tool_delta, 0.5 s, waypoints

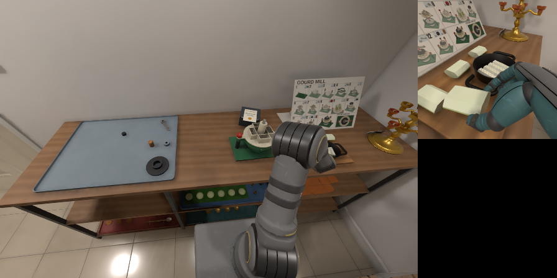R 484 589 460, -11 76 64, 98 -1 19, 26, tips 13 12 104, 12 65 105, 6 37 56. Base. Head -6 47. Camera 661, 0 73 68, 100 0 0

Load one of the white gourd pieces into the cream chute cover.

R635485462527460450485t501506499i500494499m500500500 E499500
